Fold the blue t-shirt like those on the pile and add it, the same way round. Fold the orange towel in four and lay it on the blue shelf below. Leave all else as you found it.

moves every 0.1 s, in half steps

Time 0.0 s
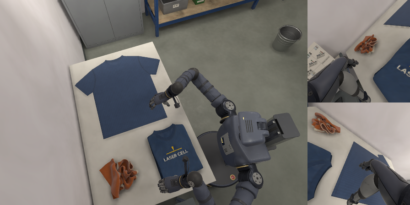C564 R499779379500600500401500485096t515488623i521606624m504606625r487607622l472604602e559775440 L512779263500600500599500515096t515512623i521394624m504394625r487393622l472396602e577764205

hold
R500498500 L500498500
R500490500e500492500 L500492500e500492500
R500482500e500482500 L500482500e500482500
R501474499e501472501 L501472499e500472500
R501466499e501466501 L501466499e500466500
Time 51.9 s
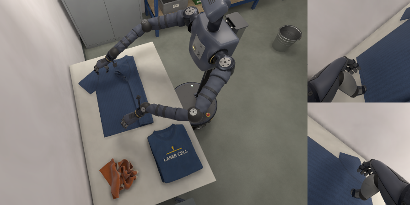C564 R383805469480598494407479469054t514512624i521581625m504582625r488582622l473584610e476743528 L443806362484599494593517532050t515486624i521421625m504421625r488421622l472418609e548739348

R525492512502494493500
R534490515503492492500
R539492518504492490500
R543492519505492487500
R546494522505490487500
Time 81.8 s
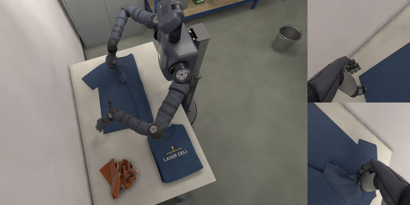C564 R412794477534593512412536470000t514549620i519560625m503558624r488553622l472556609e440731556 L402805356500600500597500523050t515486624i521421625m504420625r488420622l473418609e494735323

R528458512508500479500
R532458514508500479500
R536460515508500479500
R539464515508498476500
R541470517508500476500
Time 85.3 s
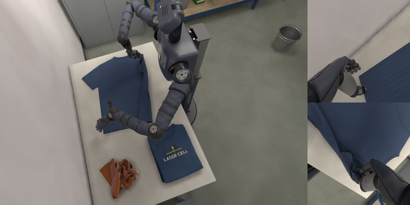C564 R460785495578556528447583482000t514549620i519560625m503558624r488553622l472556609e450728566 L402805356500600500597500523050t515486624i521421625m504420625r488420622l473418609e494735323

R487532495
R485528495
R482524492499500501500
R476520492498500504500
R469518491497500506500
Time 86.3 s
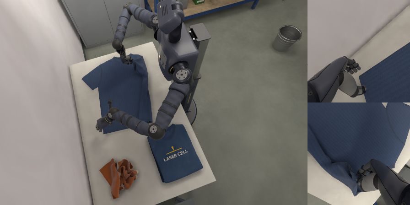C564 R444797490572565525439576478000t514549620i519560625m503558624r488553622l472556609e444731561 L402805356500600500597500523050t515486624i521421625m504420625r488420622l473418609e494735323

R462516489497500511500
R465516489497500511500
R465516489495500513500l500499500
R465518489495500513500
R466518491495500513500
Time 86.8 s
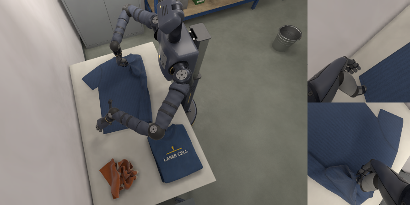C564 R433802487564573523431568476000t514549620i519560625m503558624r488553622l472555609e442733558 L402805356500600500597500523050t515486624i521421625m504420625r488420622l473418609e494735323

R469516491495500513500
R470516492494502514500
R470516492494502514500
R473516492497500514500
R476518492497500514500
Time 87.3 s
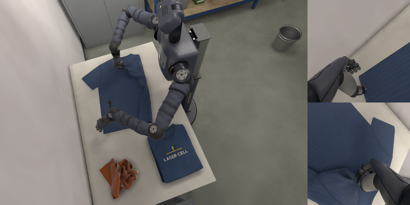C564 R425807484554582519423558473000t514549620i519560625m503557624r488553622l472555609e442735557 L402805356500600500597500523050t515486624i521421625m504420625r488420622l473418609e494735323

R479520495495500513500i501478491
R482518495495500513500
R485518495497500511500m501491496
R486518497496500510500t504523487i494481492r500499500
R487518495496500510500
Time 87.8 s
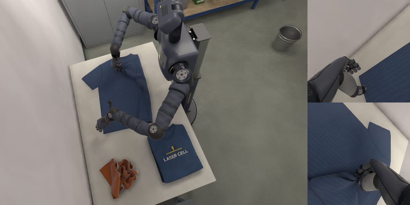C564 R420812483546588516417548471000t513550620i521557625m503558624r488553622l472555609e442737557 L402805356500600500597500523050t515486624i521421625m504420625r488420622l473418609e494735323

R489516497496500510500l500499500
R490514498497500508500i500479491m502490496r500499500
R492512500498500507500
R496508498
Rt508523487
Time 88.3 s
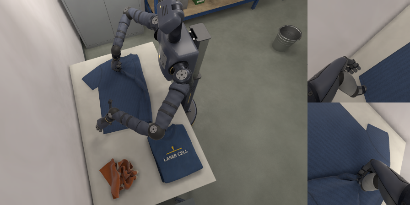C564 R418816482540590514415543470000t511550620i518558626m503559626r488552622l472554609e443738557 L402805356500600500597500523050t515486624i521421625m504420625r488420622l473418609e494735323

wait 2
Rt508523486
L507500502
L517500506
L529500511499502499500
L536500512e516492490
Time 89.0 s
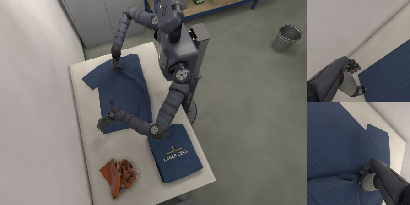C564 R418816482540590514415543470000t511550620i518558626m503560626r488552622l472554609e443738557 L405805358500600500597500522050t515486624i521421625m504420625r488420622l473418609e496735322

Rm501487494 L542500512501502499500
L546500514501502499500
L549502517500502497500
L552502520500502497500
L555500520500502497500t500501500i500499500l500499500
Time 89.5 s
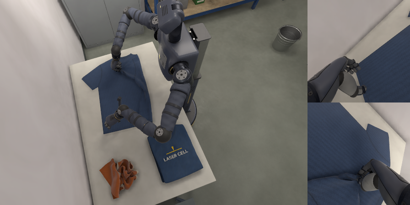C564 R418816482540590514415543470000t511550620i518558626m503560626r488552622l472554609e443738557 L418806362502600500598498521050t515486624i521421625m504420625r488420622l473418609e503734318

L558500520500502497500
L560502520
L562504521500502497500e529496489
L560504520e527494491
L560504520
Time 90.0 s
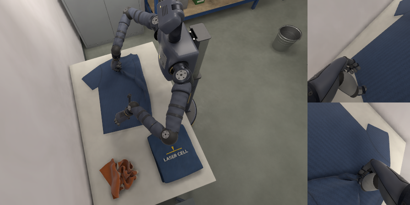C564 R418816482540590514415543470000t511550620i518558626m503560626r488552622l472554609e443738557 L435806368503600500598497519051t515486624i521420625m504420625r488420622l473417609e511734316

L562504521501500499500
R500500500 L562506521
L563508523
L567514524
L563518523
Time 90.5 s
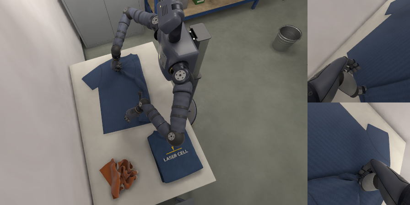C564 R417816482540590514415543470000t511550620i518558626m503560626r488552622l472554609e443738557 L453808374504600500598496519051t515486624i521420625m504420625r488420622l473417609e520736314

L555522520e516508499
L538524514
L521526508
L508528503
L501532501
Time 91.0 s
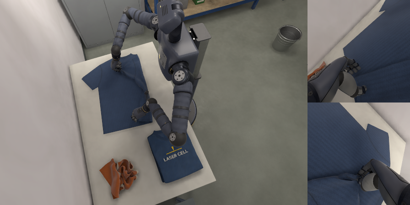C564 R417816482540590514415543470000t511550620i518558626m503560626r488552622l472554609e443738557 L461815377504600500598496519051t515486624i521420625m504420625r488420622l473417609e522739315

L500526500
L500512500
hold
L500500500
hold
Lt500498500i500501500r500506500l500506500
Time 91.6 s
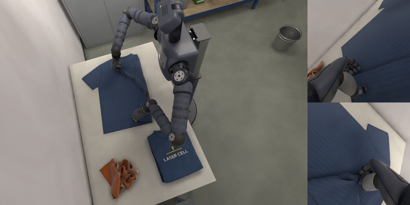C564 R417816482540590514415543470000t511550620i518558626m503560626r488552622l472554609e443738557 L462819377504600501598496519051t515486624i521420625m504420625r488420622l473417609e522741315

Lt500491499i500504500m500502500
Lt500498500i500501500m500501500r500503500l500504500
Lt501491499i500505500m500503500r500503500l500503500
Lt500500501i500501500m500501500r500501500l500501500
Lt500491499i500505500m500503500r500503500l500502500
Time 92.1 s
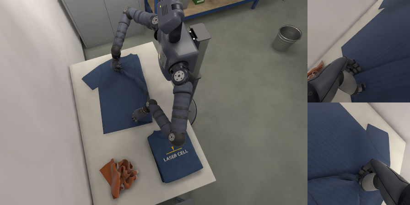C564 R417816482540590514415543470000t511550620i518558626m503560626r488552622l472554609e443738557 L462819377504600501598496519040t515479624i521424625m504423625r488426622l473424609e522741315

L503502500t501483496i499510498m500506499r500503500l500503500
Lt502478494i499513498m500508499r500504500l500504500
Lt502481494i500512497m500508498r500504500l500505500
Lt500492498i500506499m500506499r500505500l500505500
Lt499500501r500505500l500505500
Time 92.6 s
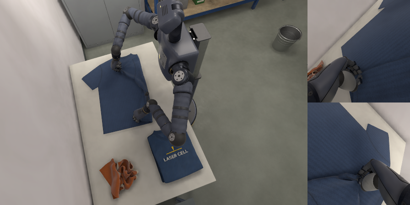C564 R417816482540590514415543470000t511550620i518558626m503560626r488552622l472554609e443738557 L462819377504600501598496519004t517455618i521439623m504434623r488433622l472431610e522741315

Lt499505503i500499501m500502501r500505500l500505500
L501500501t499503502i500501501m500502501r500504500
Lt500502502i500501501r500503500l500503500
Lt500495499i500504500m500503500r500503500l500503500
Lt500496499i500504499m500503499r500503500l500503500
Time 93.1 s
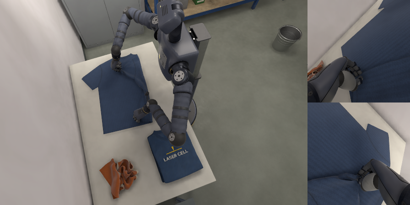C564 R417816482540590514415543470000t511550620i518558626m503560626r488552622l472554609e443738557 L462819377504600500598496519002t516457621i521441624m504437624r488439622l472437610e522741315

L503500500t501492497i500506498m500504499r500503500l500503500
Lt501495498l500503500
Lt501488495i500508498m500504499r500502500
Lt502483492i500511496m500505499
Lt503478488i499515494m500506498r500502500l500501500
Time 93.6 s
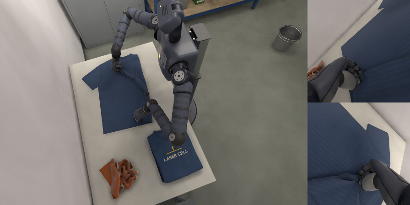C564 R417816482540590514415543470000t511550620i518558626m503560626r488552622l472554609e443738557 L462819377504600500598496519000t516454620i521441624m504443623r488442622l472440610e522741315

Lt503477487i499516493m500506498l500502500
Li499517493r500502500
L503500500t503477487i499518493
Lm501505498r500502500l500501500
Lt503477488i498519493l500501500
Lm501506498l500502500
Lt503477487i497520492r500501500
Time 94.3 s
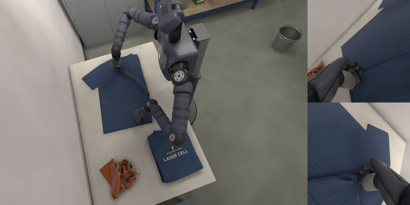C564 R417816482540590514415543470000t511550620i518558626m503560626r488552622l472554609e443738557 L463819377504600500598496519000t516452620i523441625m504444623r488445622l472443610e522741315

Lt503477486m500507497r500502500
Lt504476486m500507497l500501500
Li501522491
hold
hold
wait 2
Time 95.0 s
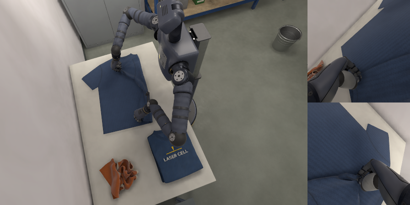C564 R417816482540590514415543470000t511550620i518558626m503560626r488552622l472554609e443738557 L463819377504600501598496519000t514452620i516439626m503444623r488447622l472445610e522741315

R500498500 L500496500500500497500
R500496500 L499494499500500494500
R500494500 L497490500502500493500
R500494500 L499490499503498492500
R499492501 L499488499502498490500
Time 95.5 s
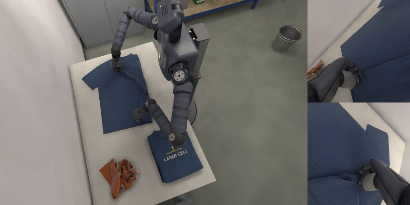C564 R417815482540590514415543470000t511550620i518558626m503560626r488552622l472554609e443738558 L463817377509600502598490520000t515452620i516439626m504444623r488447622l472445610e521740315

R499492501501500499500 L499488496502498490500
R500492500 L499488496502498490500
R500492500 L499490493503498489500
R500492503500500497500 L499490493503498489500
R500492503 L499490493503498489500
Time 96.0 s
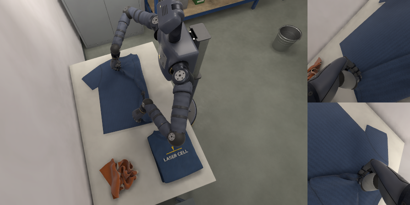C564 R417812483542590514415544471000t511550620i518558626m503560626r488552622l472554609e443737558 L463814376519598504596480521000t515452620i516439626m504444623r488447622l472445610e520737314

R499492501 L500492492502498487500
R499492501501500499500 L500492492500500489500
R499492501 L502494493502500490500
R499492501 L502494490503498492500
R497492503 L502494487503498492500
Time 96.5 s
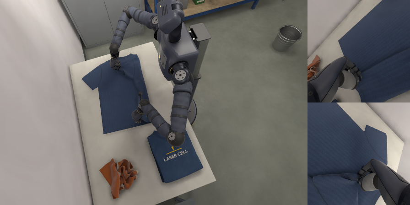C564 R417810483543589515416545471000t511550620i518558626m503560626r488552622l472554609e443736558 L463812374529595507593470522000t515452620i516439626m504444623r488447622l472445610e520735314

R497494503500500497500 L505496487503498492500
R496494501 L505498487502498493500
R496496501 L502498487502500493500
R496496501 L500498489502500493500
R499496501501500499500 L502498490
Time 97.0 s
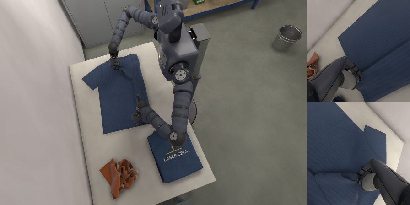C564 R416809484544589515416546471000t511550620i518558626m503560626r488552622l472554609e442735558 L464811370536593509590463522000t515452620i516439626m504444624r488447622l472445610e521733313

R499498501 L503500494500500497500
hold
hold
hold
hold
R500504500 L500502500
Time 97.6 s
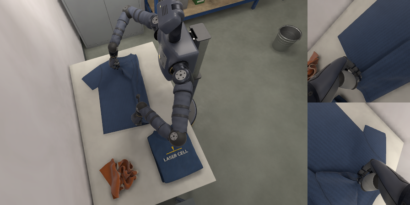C564 R416809484544588516417547471000t511550620i518558626m503560626r488552622l472554609e442735558 L465811370537593509590462522000t515452620i516439626m504444624r488447622l472445610e521733313

R500508500 L499504499500500497500
R500510500 L499508499500500494500e489496500
R497512500501502499500 L496510498502500493500
R497514500500502497500e494500494 L496510498502500493500
R499514501 L496510498502498493500
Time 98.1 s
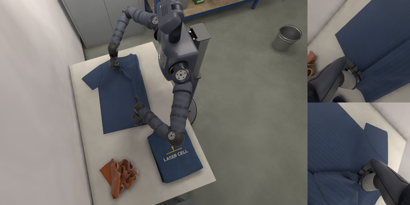C564 R415812484546588515417548472000t511550620i518558626m503560626r488552622l472554609e442736557 L464814369542590510588457522000t515452620i516439626m504444624r488447622l472445610e519733314

R499514501501500499500 L497512497502498493500
R499516501 L497512497502500493500m501508497
R497514500 L497510497502500493500
R496512501499500499500 L496508498
R499510501500500497500 L496508498502500496500
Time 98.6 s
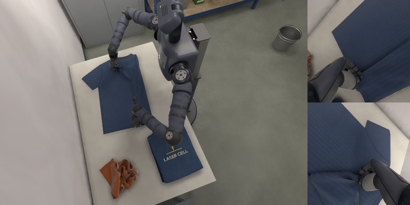C564 R415816484547587516418549472000t511550620i518558626m503560626r488552622l472554609e441737556 L463816369547588512585452522000t515452620i516439626m504444624r488447622l472445610e516734314

R499508501 L499506499502500496500
L499504499500500497500
R500502500
hold
hold
R507500502 L507498502
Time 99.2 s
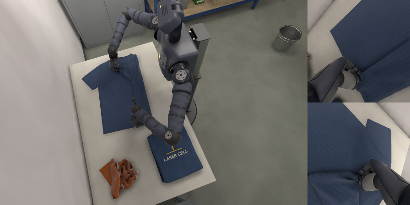C564 R415817484547587516418550472000t511550620i518558626m503560626r488552622l472554609e441738555 L463817369549587512584450521000t515452620i516439626m504444624r488447622l472445610e515734315

R511498503t509523487 L508500503
Rt507515493i502484494m502490496r500502500l500502500 L507500502t503485492i503519493m501505498r500498500l500499500
Rt505498501i503494498m501496498r500506500l500506500 L503498500t501502500i504509497m501499500r500494500l500494500
R496498498t504482505i502504500m501503499r500508499l500511500 L496496498t500516504i504499499m500493501r500492500l500491500
R493496498i500502500m500500499r500506500l500506500 L492494497t499517504m500494501r500493500l500494500
